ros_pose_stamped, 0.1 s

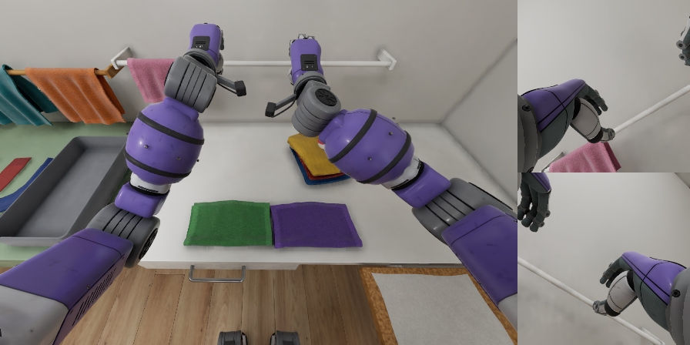R 664 -91 1146, 87 -1 -50, 50 0 87, 37, tips 15 21 124, 21 73 125, 4 73 125, -13 74 121. L 671 101 1161, 79 1 -61, -61 -1 -79, 38, tips 15 -20 124, 21 -73 125, 4 -73 125, -12 -74 122. Base. Head 0 52. Camera 140 0 1357, 62 0 -78, 0 -100 0
right_pose: {position: {x: 0.6640, y: -0.0908, z: 1.1457}, orientation: {x: 0.614, y: 0.610, z: 0.351, w: 0.357}}
right_gripper: {position: 0.0373}
right_thumb: {thumb_x: 0.0152, thumb_y: 0.0208, thumb_z: 0.1239}
right_index: {index_x: 0.0209, index_y: 0.0731, index_z: 0.1253}
right_middle: {middle_x: 0.0043, middle_y: 0.0731, middle_z: 0.1249}
right_ring: {ring_x: -0.0128, ring_y: 0.0740, ring_z: 0.1213}
left_pose: {position: {x: 0.6706, y: 0.1012, z: 1.1610}, orientation: {x: -0.638, y: 0.631, z: -0.312, w: 0.313}}
left_gripper: {position: 0.0378}
left_thumb: {thumb_x: 0.0152, thumb_y: -0.0204, thumb_z: 0.1244}
left_index: {index_x: 0.0213, index_y: -0.0732, index_z: 0.1254}
left_middle: {middle_x: 0.0040, middle_y: -0.0733, middle_z: 0.1253}
left_ring: {ring_x: -0.0122, ring_y: -0.0740, ring_z: 0.1217}
base: {forward: 0.0000, left: 0.0000, turn_left: 0.000}
head: {pan: 0.000, tilt: 0.902}

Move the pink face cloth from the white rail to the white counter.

right_pose: {position: {x: 0.6771, y: -0.0929, z: 1.1536}, orientation: {x: 0.610, y: 0.607, z: 0.358, w: 0.363}}
right_gripper: {position: 0.0372}
right_thumb: {thumb_x: 0.0153, thumb_y: 0.0207, thumb_z: 0.1239}
right_index: {index_x: 0.0209, index_y: 0.0734, index_z: 0.1252}
right_middle: {middle_x: 0.0042, middle_y: 0.0735, middle_z: 0.1249}
right_ring: {ring_x: -0.0128, ring_y: 0.0743, ring_z: 0.1213}
left_pose: {position: {x: 0.6842, y: 0.0998, z: 1.1701}, orientation: {x: -0.634, y: 0.628, z: -0.318, w: 0.320}}
left_gripper: {position: 0.0374}
left_thumb: {thumb_x: 0.0154, thumb_y: -0.0206, thumb_z: 0.1249}
left_index: {index_x: 0.0212, index_y: -0.0728, index_z: 0.1256}
left_ring: {ring_x: -0.0122, ring_y: -0.0743, ring_z: 0.1217}
head: {pan: 0.000, tilt: 0.903}
